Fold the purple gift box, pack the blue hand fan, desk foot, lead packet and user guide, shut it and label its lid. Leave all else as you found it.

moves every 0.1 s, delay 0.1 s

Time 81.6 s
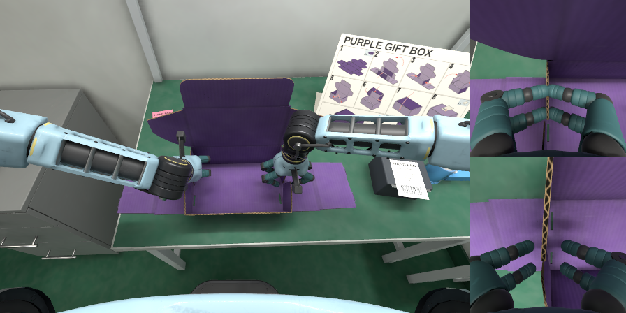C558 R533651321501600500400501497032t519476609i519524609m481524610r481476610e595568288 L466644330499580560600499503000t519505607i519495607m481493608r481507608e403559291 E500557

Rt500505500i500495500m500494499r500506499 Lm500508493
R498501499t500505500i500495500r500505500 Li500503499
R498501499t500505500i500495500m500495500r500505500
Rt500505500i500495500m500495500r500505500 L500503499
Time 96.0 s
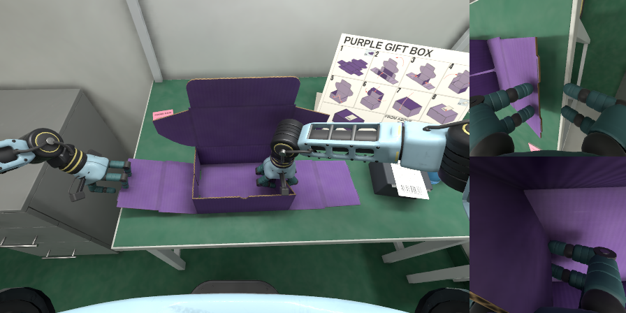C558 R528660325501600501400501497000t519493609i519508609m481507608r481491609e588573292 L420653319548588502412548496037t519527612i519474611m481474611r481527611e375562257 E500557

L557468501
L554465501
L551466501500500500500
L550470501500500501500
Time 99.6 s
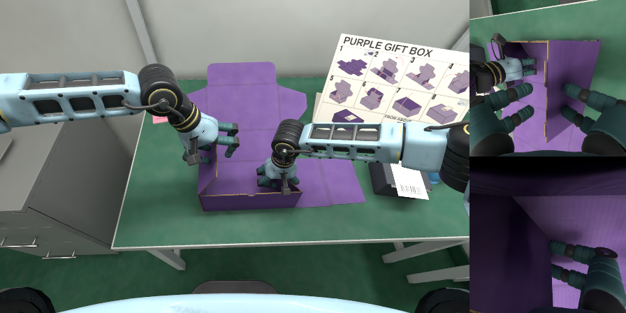C558 R528661325501600500400501496000t519492610i519508608m481505608r481494608e588573291 L489620323541591502409541494038t519527612i519473612m481473611r481527612e399554290 E500557

L513511500
hold
hold
Lt500500499
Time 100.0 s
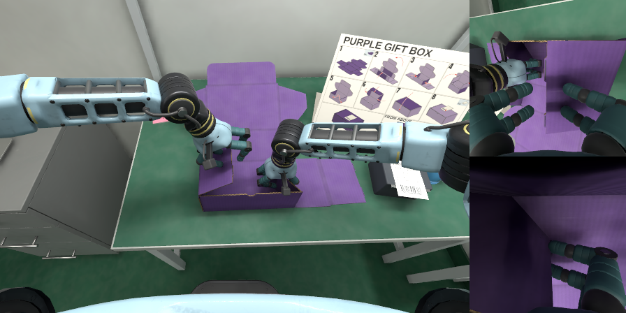C558 R528661325501600500400501496000t519492610i519508608m481505608r481494608e588573291 L495624324541591502409542494037t519527612i519473612m481473611r481526612e404556293 E500557

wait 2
Lr500501500
L499500499
L498500499t500501501
L497500499
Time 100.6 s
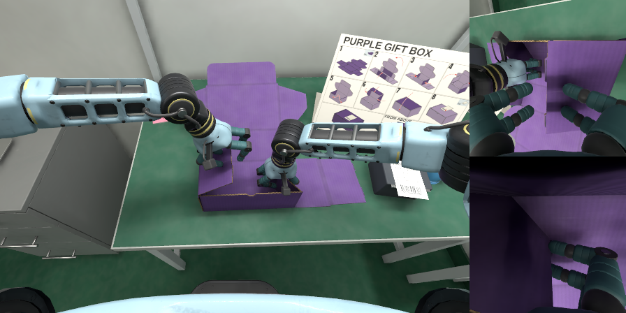C558 R528661325501600500400501496000t519492610i519508608m481505608r481494608e588573291 L495624324542591503409542494037t519526611i519473612m481473611r481527611e404556293 E500557

hold
hold
hold
L498499500t500499499i500500499m500501499r500499499
L488493500500501499500t500497498i500502498m500503498r500497498
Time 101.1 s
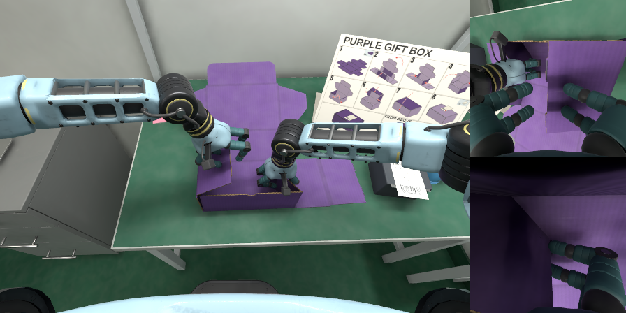C558 R528661325501600500400501496000t519492610i519508608m481505608r481494608e588573291 L495624324542591503409542494038t519527611i519473612m481473611r481527611e404556292 E500557

L475486501t500497498
L457481500500502500500t500497498i500503498m500503498r500497498
Rt500507496i500491493m500496496r500505495 L442480499t500496499i500503499m500503499r500497499e459490469
L426485497i500503499m500503499r500496499e451492456
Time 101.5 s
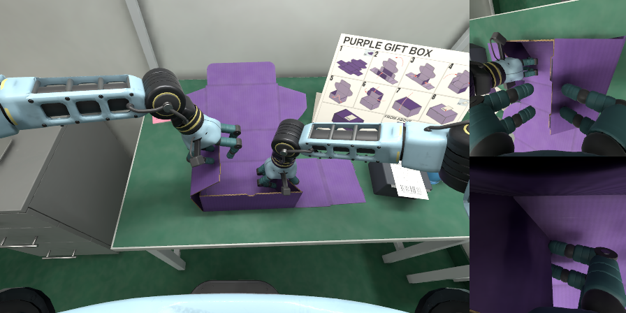C558 R528661325501600500400501496000t519492610i519508608m481505608r481494608e588573291 L488620324542591502410542495033t519524609i519475610m481475610r481525610e398555289 E500557

L418488497500501500500i500502499m500502499r500498499e453496450
L435479502501507502500t500497498i500505497m500505497r500495497e469492463
L462468507502517505500t500496498i500506497m500506497r500494497e492488489
L488471508505533510500t500500501i500501501m500500501r500500501
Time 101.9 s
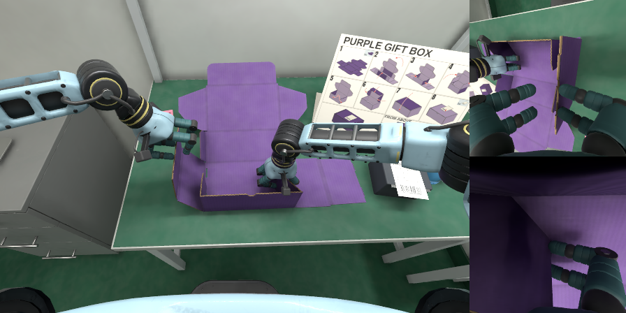C558 R528661325501600500400501496000t519491610i519508608m481506607r481494608e588573291 L464615324542591502410542497026t519521608i519478608m481479608r481521608e383552274 E500557

L501482506507547513500
L504492506509556514500
L501496508509560512500
R499502498 L497496513508561510500i500499500
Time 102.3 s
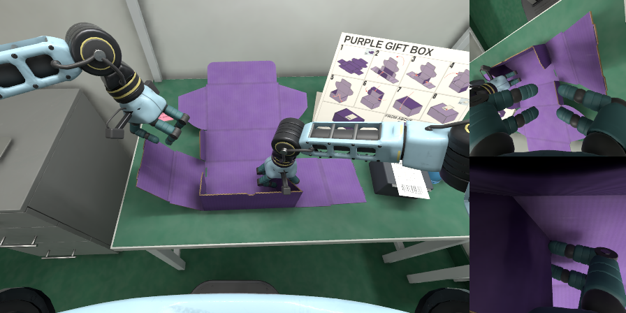C558 R528660325501600500400501496000t519492609i519508608m481506607r481494608e588572291 L460607326530595492414530541024t519520609i519480609m481479609r481520609e387548279 E500557

L495496518508562509500
L494497524508562507500
L493498529507562505500e527495520
L493501534507562504500
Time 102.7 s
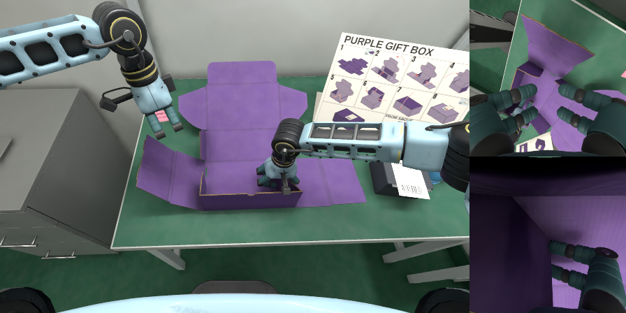C558 R528660325501600500400501496000t519492609i519508608m481506607r481494608e588572291 L459606331511598487461517591025t519521609i519479609m481479609r481521609e396547287 E500557

L493505539507563503500
L495512541508563502500
L498518543508563500500
L504526541509562500500
